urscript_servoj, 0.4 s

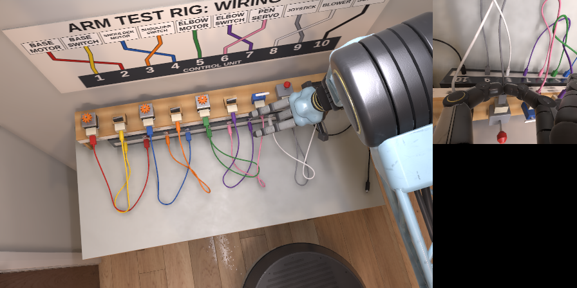R joints -16 55 -26 114 -91 -33 7, 688 7 138, 19 21 -96, -3 98 21, 0, tips 0 -15 159, 30 124 158, 0 7 161, -30 119 162. Torso joints 765. Base. Camera 362 338 1157, 28 -8 -96, -27 -96 0
servoj([-0.2801, 0.9550, -0.4494, 1.9912, -1.5866, -0.5684, 0.1299])
rq_move(255)
set_thumb([0.000, -0.015, 0.159])
set_index([0.030, 0.124, 0.158])
set_middle([0.000, 0.007, 0.161])
set_ring([-0.030, 0.119, 0.162])
set_torso([0.765])
set_base([0.000, 0.000, 0.0000])

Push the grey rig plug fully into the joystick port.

servoj([-0.2804, 0.9638, -0.4537, 1.9671, -1.6107, -0.5742, 0.1607])
set_thumb([0.000, -0.010, 0.157])
set_index([0.030, 0.114, 0.166])
set_middle([0.000, 0.002, 0.158])
set_ring([-0.030, 0.116, 0.164])
